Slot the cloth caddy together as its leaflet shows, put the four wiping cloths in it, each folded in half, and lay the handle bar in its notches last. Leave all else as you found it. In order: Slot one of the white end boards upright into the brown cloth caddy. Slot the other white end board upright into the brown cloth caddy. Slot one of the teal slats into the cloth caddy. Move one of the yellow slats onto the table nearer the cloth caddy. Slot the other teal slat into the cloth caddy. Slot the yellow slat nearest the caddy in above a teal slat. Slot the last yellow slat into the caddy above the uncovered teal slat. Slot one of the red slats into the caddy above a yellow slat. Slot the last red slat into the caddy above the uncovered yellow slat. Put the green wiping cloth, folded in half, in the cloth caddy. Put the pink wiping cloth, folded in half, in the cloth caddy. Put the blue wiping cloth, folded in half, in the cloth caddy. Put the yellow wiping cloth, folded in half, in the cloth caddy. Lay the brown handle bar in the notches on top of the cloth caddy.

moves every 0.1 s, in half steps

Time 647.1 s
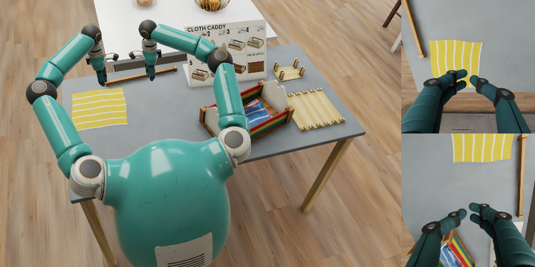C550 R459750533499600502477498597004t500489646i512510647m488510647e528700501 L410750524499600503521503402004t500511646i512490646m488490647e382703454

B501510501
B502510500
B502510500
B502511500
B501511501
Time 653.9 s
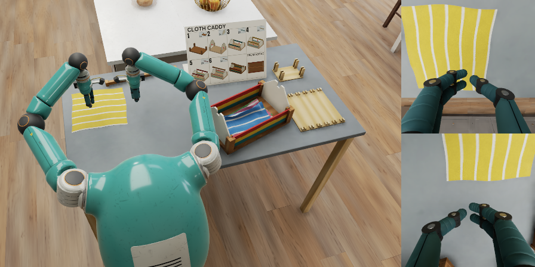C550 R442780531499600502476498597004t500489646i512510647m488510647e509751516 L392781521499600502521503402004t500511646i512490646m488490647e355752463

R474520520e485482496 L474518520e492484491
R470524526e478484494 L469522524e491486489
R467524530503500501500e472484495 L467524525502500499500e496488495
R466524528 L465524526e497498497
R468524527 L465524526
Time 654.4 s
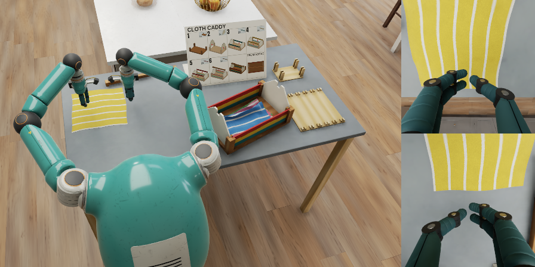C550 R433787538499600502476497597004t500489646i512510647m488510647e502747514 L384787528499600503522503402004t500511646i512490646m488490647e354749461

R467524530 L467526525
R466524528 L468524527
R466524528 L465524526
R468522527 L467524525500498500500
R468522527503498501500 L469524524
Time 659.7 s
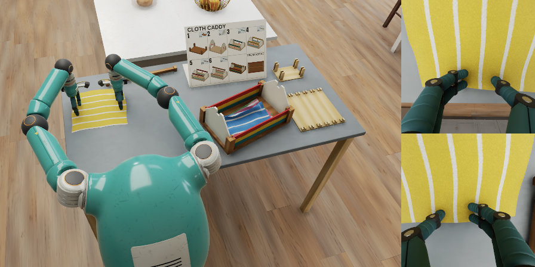C550 R417804549499600503475497597042t500448645i512508647m488508647e480754507 L370803539500600502522502403042t500551645i512492646m488492646e357757465

Rt500493501
R500514500t500492500
Rt500491499
Rt500490498
Rt500490497
Rt500490497
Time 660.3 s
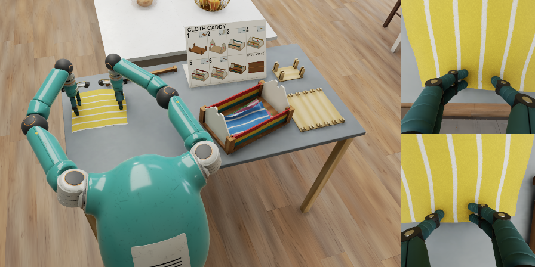C550 R417804549499600502475498597045t500446645i512508647m488508647e480754507 L370803539500600502522502403042t500551645i512492646m488492646e357757465

Rt500493498
Rt500499500 L500514500500500500500
R499512498499500498500t500502501
Rt500503501
hold
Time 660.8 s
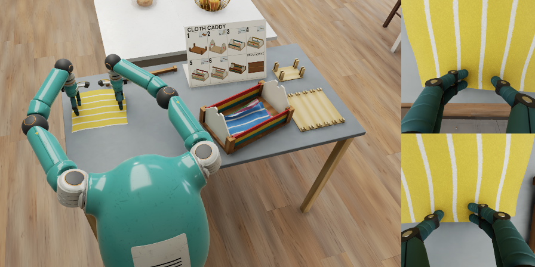C550 R417804549499600503475497597045t500446645i512507647m488508647e480754506 L370803539500600502522502403042t500552645i512492646m488492646e357757465

hold
Rt500513501
Rt500520501
Rt500521501m500499500
Rt500525497
Rt500526494
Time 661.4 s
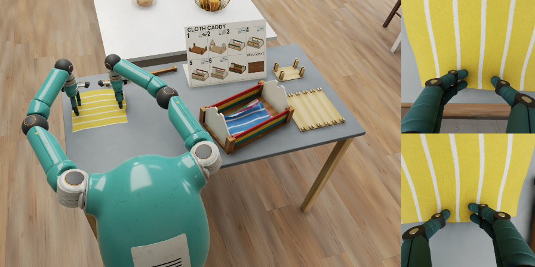C550 R418804549499600502475498597030t500462646i512508647m488510647e480754506 L370803539500600502522502403042t500551646i512492646m488491646e357757465

Rt500526493
Rt500519495
Rt500512499
Rt500510500
Rt500511499
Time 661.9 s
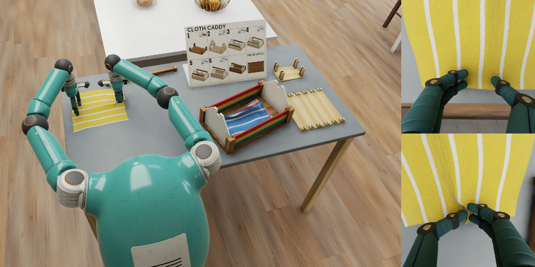C550 R417804549499600503475497597001t500490640i512506646m488508646e480754507 L370803539500600502522502403042t500551646i512492646m488492646e357757465

Rt500513497
Rt500513496
hold
hold
hold
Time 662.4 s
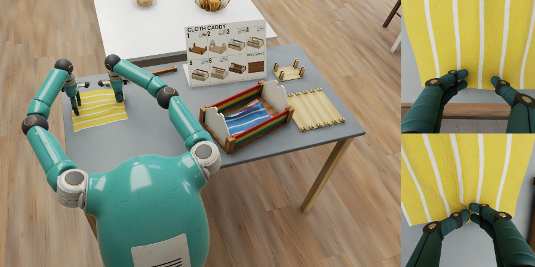C550 R417804549499600503475497597000t500495642i512510647m488511647e480754507 L370803539500600502522502403042t500551646i512492646m488492646e357757465

Lt500488500
Lt500480500
Lt500478499
Lt500476497
Lt500476495
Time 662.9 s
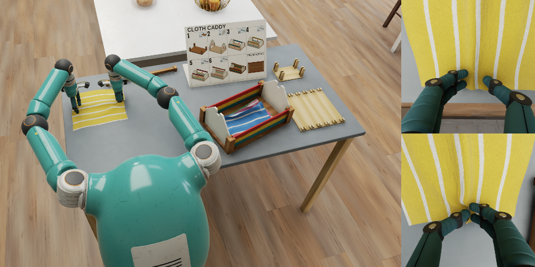C550 R417804549499600503475497597000t500495642i512510647m488511647e480754507 L370803538500600502522502403023t500532645i512492646m488491647e357757465

Lt500479494
Lt500484497
Lt500487499
Lt500488499
Lt500487497
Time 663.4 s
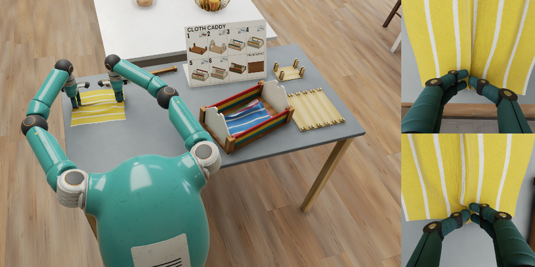C550 R417804549499600503475497597000t500495642i512510647m488511647e480754507 L370803539500600503522503403000t500509642i512492646m488491646e357757465

Lt500487496
hold
R500512504
R500508504 L497510503
R500504504 L497506503
R499500503 L499502503
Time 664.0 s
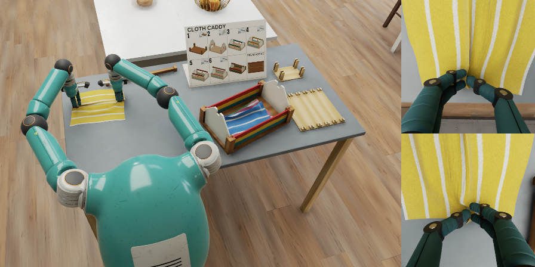C550 R417804549499600503475497597000t500496642i512511648m488512648e480754507 L370803538500600502522502403000t500505642i512489647m488489647e356757465

R499496503 L499500503
hold
L500500500
hold
hold
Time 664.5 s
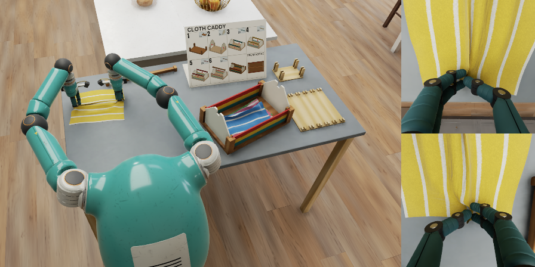C550 R417803549499600503475497597000t500498641i512512648m488513648e479753506 L370802539500600502522502403000t500500640i512489648m488489648e357756465

hold
hold
hold
Rt500493503
Rt500485503
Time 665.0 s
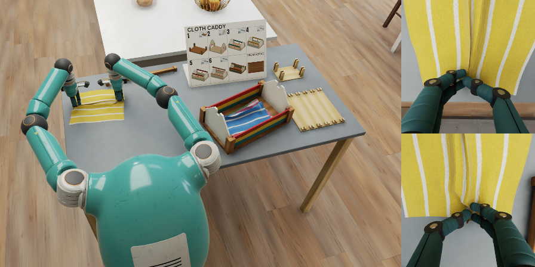C550 R417803549499600503475497597000t500495642i512510648m488511648e479753506 L369802539500600502522502403000t500499639i512489648m488489648e357756465

Rt500481506
Rt500481504
Rt500481503
Rt500483501
Rt500484500
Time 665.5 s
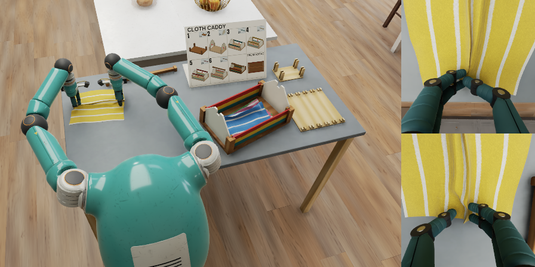C550 R417803549499600503475497597021t500469647i512508647m488508647e479753506 L369802539500600502522502403000t500499639i512489648m488489648e357756465

Rt500484499
Rt500485498
hold
hold
hold
hold
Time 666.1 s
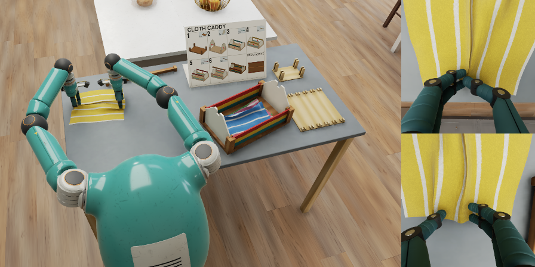C550 R417803549499600503475497597041t500450646i512508647m488508647e479753506 L369802539500600502522502403000t500499639i512489648m488489648e357756465

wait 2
Lt500517505
hold
Lt500517504
Lt500516503
Lt500516502
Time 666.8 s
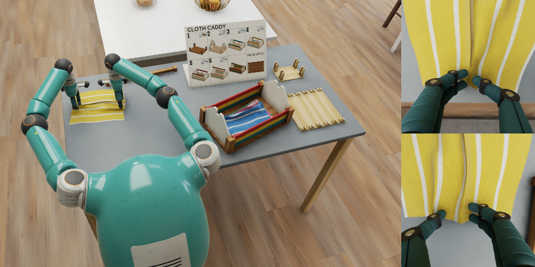C550 R417803549499600503475497597041t500450646i512508647m488508647e479753506 L369802539500600502522502403007t500516644i512492647m488491647e357756465

Lt500516501
Lt500512500
hold
hold
hold
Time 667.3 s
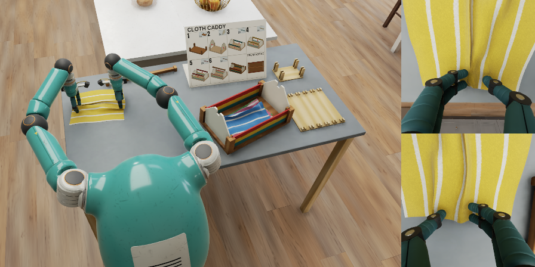C550 R417803549499600503475497597041t500450646i512508647m488508647e479753506 L370802539500600502522502403026t500536646i512492647m488492647e357756465

hold
R500496500
R501490497
R502490495
R503494492
R502500488
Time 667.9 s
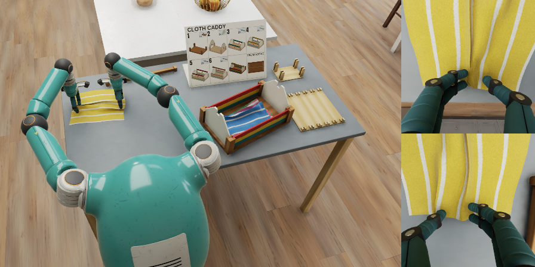C550 R418801548499600503475497597041t500450646i512508647m488508647e481753507 L370802539500600502522502403027t500536646i512492647m488492647e357756465

R503502488
R503504488
hold
hold
hold
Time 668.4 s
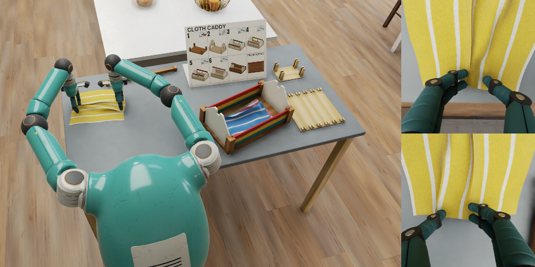C550 R418802546499600503475497597041t500450646i512508647m488508647e484753508 L369802539500600502522502403027t500536646i512492647m488492647e357756465

hold
R500504500
R500506500
R500508500
R500508500
R500508500
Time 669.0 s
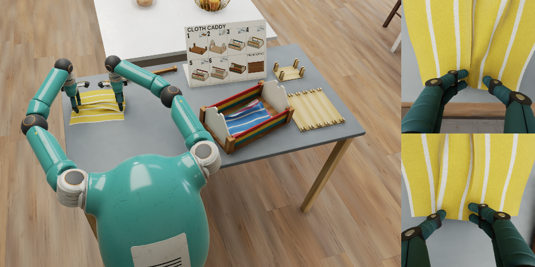C550 R418803546499600503475497597041t500450645i512508647m488508647e484754509 L369802539500600502522502403027t500536646i512492647m488492647e357756465

R500508500
R500510500
hold
R501512502
hold
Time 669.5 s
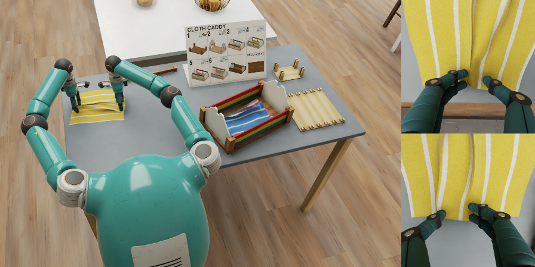C550 R418804546499600502475498597041t500450645i512508647m488508647e484755508 L369802538500600502522502403027t500536646i512492647m488492647e357756465

hold
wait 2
Rt500516501
Rt500516502
Rt500522499
Rt500522498
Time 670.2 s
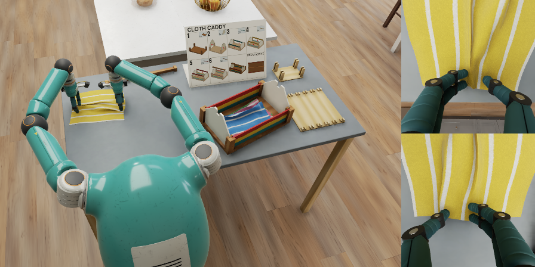C550 R418803545499600501475499597034t500457646i512508647m488508647e483755508 L370802538500600502522502403027t500536646i512492647m488492647e357757465

Rt500522498
Rt500520498
Rt500519498
Rt500518497
Rt500518496
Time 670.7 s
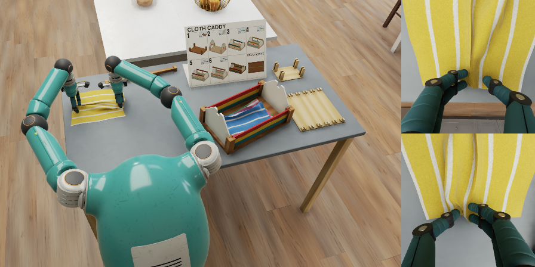C550 R418804545499600501475498597012t500479645i512508647m488508647e484755508 L370802538500600502522502403027t500536646i512492647m488492647e357757465

Rt500518496
Rt500516496
Rt500515495
Rt500516495
hold
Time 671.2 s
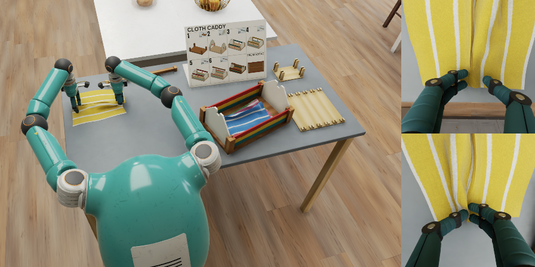C550 R418804546499600503475497597000t500493643i512509647m488509646e484755509 L370802538500600502522502403027t500536646i512492647m488492647e357756465

hold
Lt500490500
Rt500511494 Lt500487501
Lt500482497
Lt500481496
Lt500482495
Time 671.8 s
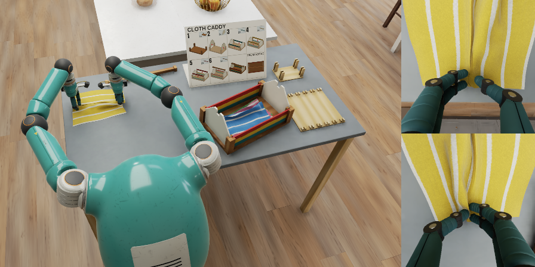C550 R418804546499600503475497597000t500494644i512510647m488509647e484755509 L370802538500600502522502403008t500517644i512492647m488492647e357756465

Lt500484496
Lt500485496
Lt500489496
Lt500492497
hold
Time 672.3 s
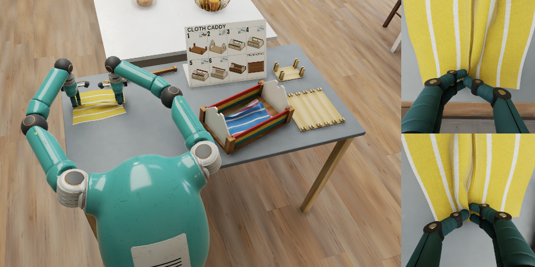C550 R418804546499600503475497597000t500494643i512510647m488510647e484755509 L370802538500600502522502403000t500499639i512490647m488490647e357756465

hold
R500510504
hold
Lt500517505
Lt500516505
Lt500516505
Lt500516503
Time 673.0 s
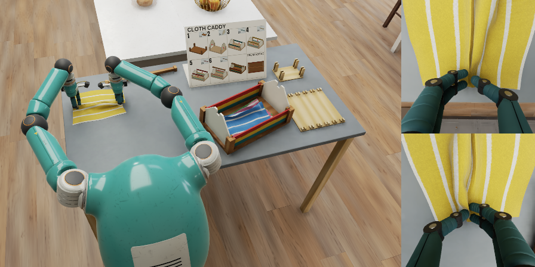C550 R418804546499600503475497597000t500494643i512510647m488510647e484755509 L370802538500600502522502403006t500515645i512492647m488492647e357756465

Lt500515502
Lt500515501
Lt500509500
hold
hold
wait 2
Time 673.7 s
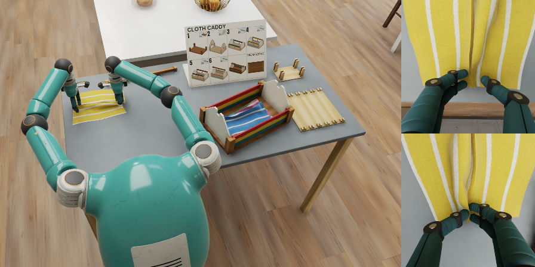C550 R418804546499600503475497597000t500494643i512510647m488510647e484755509 L370802538500600502522502403023t500532646i512492647m488492647e357756465

hold
hold
L499504503
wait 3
L499504503
L499508503
L499512503
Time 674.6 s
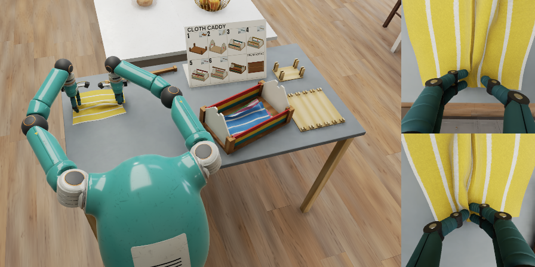C550 R418804546499600503475497597000t500494643i512510647m488510647e484755509 L369803539500600502522502403023t500532646i512492647m488492647e357757465

L499514503
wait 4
L501514502
hold
hold
hold
Lt500488501
Lt500482497
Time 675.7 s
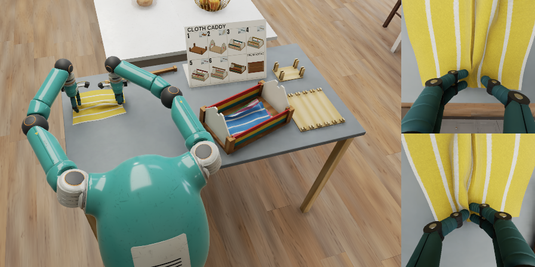C550 R418804546499600503475497597000t500494643i512510647m488510647e484755509 L370803539500600502522502403022t500532646i512492646m488492646e357757465

Lt500481497
L498516505t500480495
Lt500483496
Lt500484496
Lt500484495
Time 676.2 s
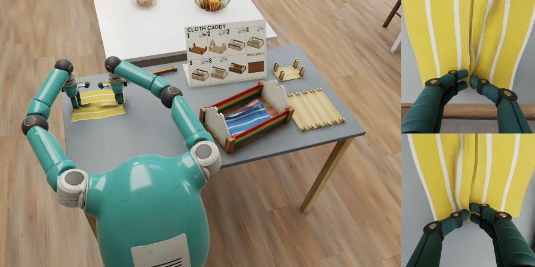C550 R418804546499600503475497597000t500494643i512510647m488510647e484755509 L370803539500600503522503403001t500510643i512492646m488492646e357757465

Lt500485495
Lt500487494
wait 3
Rt500503499i500492497m500493497 Lt500497499i500507497m500506498
Rt500511494i500486493m500487494 Lt500489495i500513494m500512495
Rt500518490i500480490m500481491 Lt500482490i500518491m500518492
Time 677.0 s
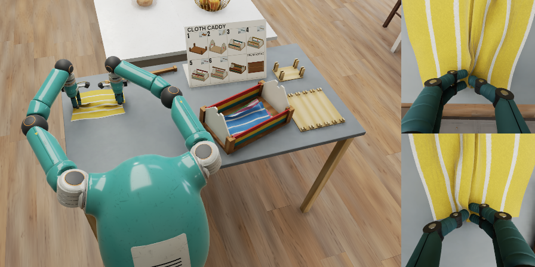C550 R418804546499600503475497597000t500493643i512509647m488509646e484755509 L370803539500600503522503403000t500508644i512492646m488491646e357757465

hold
Ri500481491
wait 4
R501506502 L498510501
L498508501
R502504504 L498506501
hold
R501504502
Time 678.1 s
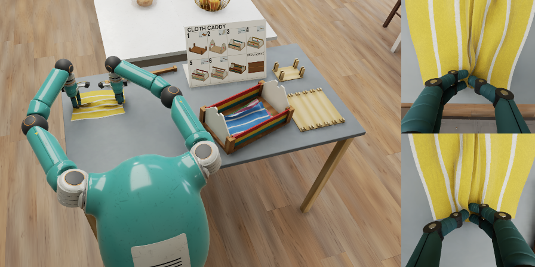C550 R418804546499600503475497597000t500493643i512509647m488508646e484755509 L370803539500600502522502403000t500508644i512493646m488491646e357757465

Rm500483492 Lm500516492
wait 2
R501500502 L497502499
R500496500 L497498499
R500490500 L499494498
R501486497 L501490497i500515493
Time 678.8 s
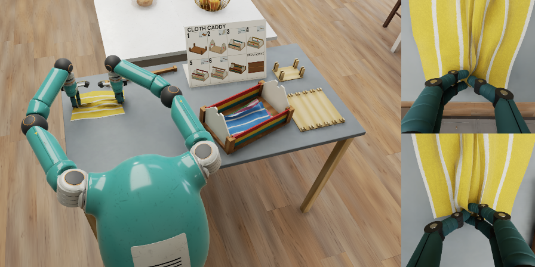C550 R418802546499600503475497597000t500496643i512508646m488500643e484754509 L369802538500600502522502403000t500507643i512493645m488493645e357756465

R501484497i500482491 L501484497
R500480496 L500480496
R502476495 L500476496
R502476495 L500474496
R500474496 L502472495
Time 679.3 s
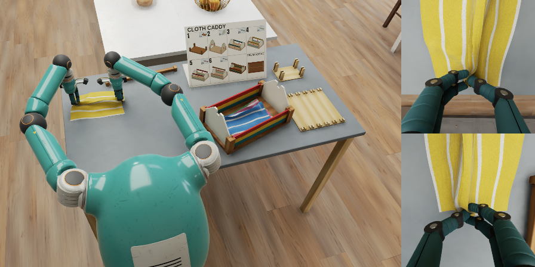C550 R419796545499600503475497597000t500495643i512508646m488500643e484751509 L370796537500600502522502403000t500507643i512494645m488494645e356754464

R499472494 L502474495
R501474493 L500474496
R502478495 L500476496
R501482497 L501480497
R501486497 L501486497
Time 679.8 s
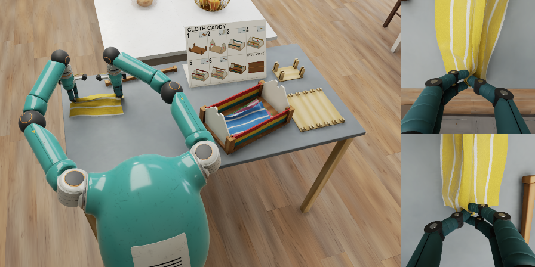C550 R419790544499600503475497597000t500495643i512508646m488500643e484748508 L370789536500600502522502403000t500507643i512494645m488494645e356751464

R501492497
hold
L500500500
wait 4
L502500499
hold
hold
hold
L499500498
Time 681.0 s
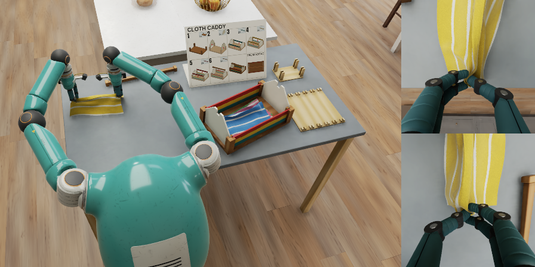C550 R419789543499600503475497597000t500495643i512508646m488500643e484747508 L370788536500600502522502403000t500507643i512494645m488494645e357750464

R499498498 L498498496
R501492493 L500494491500502500500
R504488485500502500500 L503488486
R507484480500504500500 L505484481500502500500
R505482476500504500500 L506482478502504499500
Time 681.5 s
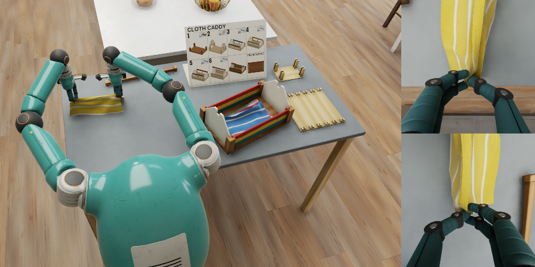C550 R420787540499600503477497597000t500495643i512508646m488500643e487747509 L371786533500600502521502402000t500507643i512494645m488494645e354750462

R507480475 L505480476502504499500e481480480
R507480475500504500500 L506480473500504500500e482472479
R507480475500504500500e519480503 L506478473e484480483
R507482475500504500500e521474504 L505482476500504500500e488486483
R506484478e516480502 L504484479e489488485
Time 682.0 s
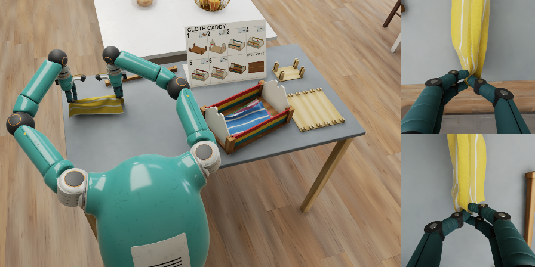C550 R422781534499600504480496598000t500496643i512508646m488500643e491743510 L372781526500600503517503402000t500507643i512494645m488494645e350745457

R504486483500502500500 L504484483500502500500e492486486
R500492491 L502492490e496486491
R500496496 Le498494494
hold
hold
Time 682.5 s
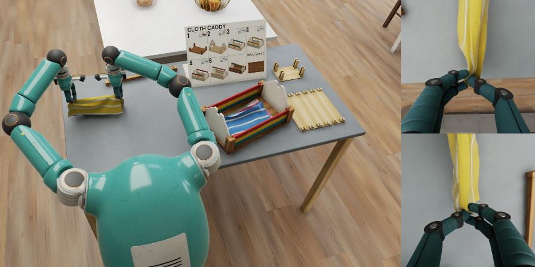C550 R422779531499600504481496598000t500496643i512508646m488500643e492741510 L373778524500600504516504401000t500507643i512494645m488494645e348742455

hold
hold
L500498500
hold
hold
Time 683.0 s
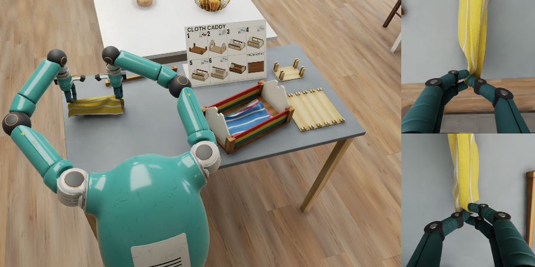C550 R422779531499600504481496598000t500496643i512508646m488500643e492741510 L373779524500600503516503401000t500507643i512494645m488494645e348742455

R500498500501500502500
R500490500e499504503 L500490500502500499500e497502499
R500476500e492498497 L502474499e502498504
R500460500502500499500e490484491 L501458497e506484504
R500448500e486476488 L499450498501500502500e513478505
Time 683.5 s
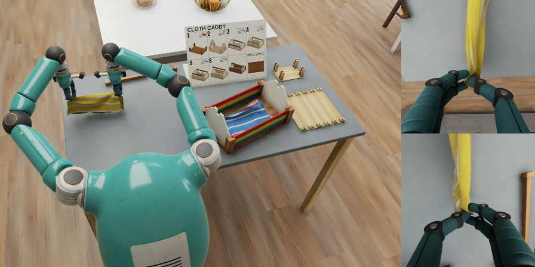C550 R422773531499600505481495598000t500496643i512508646m488500643e491740509 L373773523500600504516504401000t500507643i512494645m488494645e349741455

R499440498503500501500e487466486 L500442500e515470504
R501446497e491460484 L500444500e513462501
R502450499e493458483 L499450498501500502500e512462497
R500458500e493462483 L502460499e511466495
R500468500e493468483 L500466500502500499500e511470495
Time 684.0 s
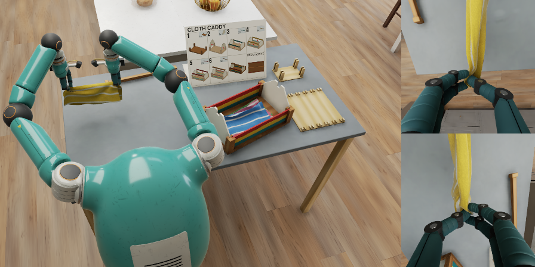C550 R422758531498600506481494598000t500496643i512508646m488500643e489729505 L373758523499600506516506402000t500507643i512494645m488494645e353731455

R500464500502500499500e493464479 L500464500e515466494
R500456500e491458474 L499458498e519460494
R499460498e489458470 L501462497e523462492
R500466500e488460466 L500466500e527464493
R499474503e483462461 L499476503498500501500e534468494
